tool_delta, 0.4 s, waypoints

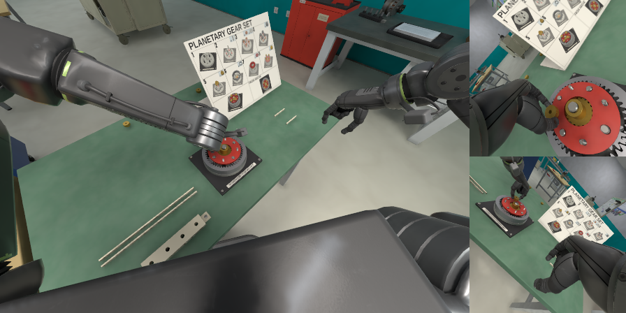R 266 303 295, 0 100 1, -74 -1 67, 25, tips 12 13 105, 12 66 106, 5 36 62, -9 33 55, -18 33 50. L -77 401 300, 0 100 0, 38 0 -92, 11, tips 13 -22 104, 13 -56 104, 6 -36 59, -9 -34 53, -17 -33 48. Base. Head -13 57. Camera 485, 0 84 54, 100 0 0

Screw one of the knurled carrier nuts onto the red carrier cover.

R500500500500500500501t500500500i500500500m500501500r500500500l500500500 L500501500500500572489t501486496i502512496m500500496r500500497l500500497 B500500500 E501500
